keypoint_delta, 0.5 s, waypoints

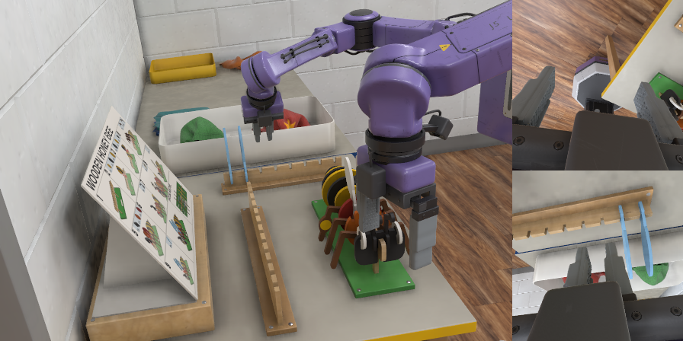R -30 498 1272, -5 89 46, -99 1 -12, 19. L 143 400 607, 0 100 0, -43 0 90, 94. Base. Camera 688, -4 42 90, 100 10 0

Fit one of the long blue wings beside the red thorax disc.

R441569588498500501498499501 L500500500 B500500500
